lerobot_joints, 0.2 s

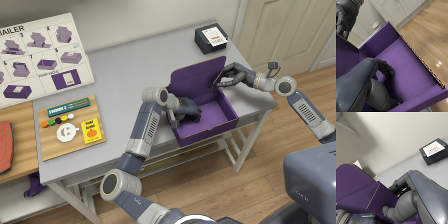R joints 55 47 -65 91 84 -39 42, 593 -109 957, 15 95 -26, 99 -15 0, 19, tips 15 19 124, 23 53 126, 5 55 126, -13 58 123, -28 92 108. L joints 23 64 -65 68 85 -77 -54, 537 30 817, 1 0 -100, -3 100 0, 58, tips 15 -10 124, 24 -83 125, 6 -84 125, -10 -41 66, -21 -40 59. Torso joints 477. Base. Camera 36 271 1715, 53 -17 -83, -34 -94 -2
{"right_j1.pos": 54.6, "right_j2.pos": 46.8, "right_j3.pos": -64.9, "right_j4.pos": 91.3, "right_j5.pos": 84.4, "right_j6.pos": -39.2, "right_j7.pos": 42.3, "right_grip.pos": 20, "right_thumb_x.pos": 14.5, "right_thumb_y.pos": 19.4, "right_thumb_z.pos": 124.0, "right_index_x.pos": 22.8, "right_index_y.pos": 52.6, "right_index_z.pos": 125.6, "right_middle_x.pos": 4.9, "right_middle_y.pos": 55.3, "right_middle_z.pos": 125.6, "right_ring_x.pos": -12.7, "right_ring_y.pos": 58.2, "right_ring_z.pos": 123.0, "right_little_x.pos": -28.4, "right_little_y.pos": 92.0, "right_little_z.pos": 108.1, "left_j1.pos": 22.9, "left_j2.pos": 64.0, "left_j3.pos": -65.2, "left_j4.pos": 67.6, "left_j5.pos": 85.3, "left_j6.pos": -77.0, "left_j7.pos": -53.7, "left_grip.pos": 61, "left_thumb_x.pos": 15.2, "left_thumb_y.pos": -10.4, "left_thumb_z.pos": 124.4, "left_index_x.pos": 23.8, "left_index_y.pos": -83.0, "left_index_z.pos": 125.4, "left_middle_x.pos": 6.2, "left_middle_y.pos": -84.0, "left_middle_z.pos": 125.3, "left_ring_x.pos": -10.0, "left_ring_y.pos": -40.6, "left_ring_z.pos": 66.2, "left_little_x.pos": -21.4, "left_little_y.pos": -39.6, "left_little_z.pos": 59.2, "t1.pos": 477.1, "forward.pos": 0.0, "left.pos": 0.0, "turn_left.pos": 0.0}

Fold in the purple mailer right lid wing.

{"right_j1.pos": 56.3, "right_j2.pos": 46.6, "right_j3.pos": -63.8, "right_j4.pos": 90.5, "right_j5.pos": 87.0, "right_j6.pos": -41.4, "right_j7.pos": 39.3, "right_grip.pos": 72, "right_thumb_x.pos": 15.6, "right_thumb_y.pos": -2.5, "right_thumb_z.pos": 123.0, "right_index_x.pos": 21.8, "right_index_y.pos": 87.7, "right_index_z.pos": 121.5, "right_middle_x.pos": 4.9, "right_middle_y.pos": 84.0, "right_middle_z.pos": 124.1, "right_ring_x.pos": -13.8, "right_ring_y.pos": 84.5, "right_ring_z.pos": 121.3, "right_little_x.pos": -28.4, "right_little_y.pos": 102.8, "right_little_z.pos": 103.5, "left_j1.pos": 22.9, "left_j2.pos": 63.0, "left_j3.pos": -65.6, "left_j4.pos": 66.3, "left_j5.pos": 85.2, "left_j6.pos": -76.9, "left_j7.pos": -55.1, "left_grip.pos": 58, "left_thumb_x.pos": 13.2, "left_thumb_y.pos": -12.1, "left_thumb_z.pos": 124.5, "left_index_x.pos": 23.7, "left_index_y.pos": -81.8, "left_index_z.pos": 125.4, "left_middle_x.pos": 7.2, "left_middle_y.pos": -83.0, "left_middle_z.pos": 125.3, "left_ring_x.pos": -10.1, "left_ring_y.pos": -40.2, "left_ring_z.pos": 65.6, "left_little_x.pos": -21.2, "left_little_y.pos": -39.5, "left_little_z.pos": 59.4, "t1.pos": 476.2, "forward.pos": 0.0, "left.pos": 0.0, "turn_left.pos": 0.0}
